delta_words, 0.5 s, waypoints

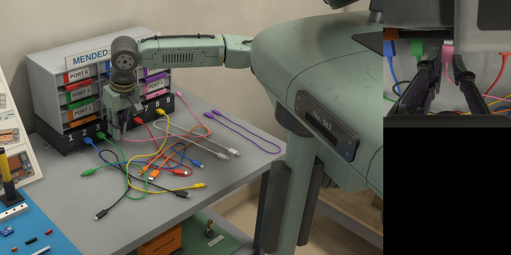R -187 691 1118, -14 98 15, 75 1 66, 16. Base. Camera 737, 1 52 85, 100 -2 0

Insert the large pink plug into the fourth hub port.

R right 6 near 6 tipaway 0 close 16
